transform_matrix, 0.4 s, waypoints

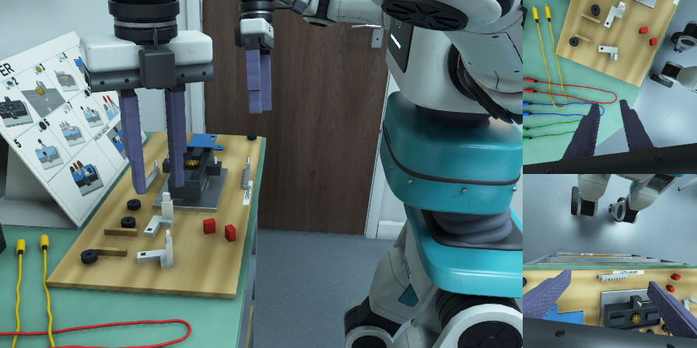R 377 -138 159, -10 28 -96, 5 96 28, 128. L 451 301 210, 0 0 -100, -84 -54 0, 34. Base. Camera 278 780 469, 9 -89 -45, -99 -11 3
right matrix: -0.994 0.052 -0.098 0.377 0.023 0.960 0.280 -0.138 0.109 0.276 -0.955 0.159; gripper: 0.128
left matrix: 0.544 -0.839 0.002 0.451 -0.839 -0.544 0.003 0.301 -0.001 -0.003 -1.000 0.210; gripper: 0.034
base: 0.000 0.000 0.000

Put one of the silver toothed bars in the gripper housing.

right matrix: -0.998 -0.036 -0.056 0.383 -0.044 0.990 0.133 -0.131 0.051 0.135 -0.990 0.159
left matrix: 0.543 -0.840 0.001 0.451 -0.840 -0.543 0.004 0.301 -0.002 -0.003 -1.000 0.210
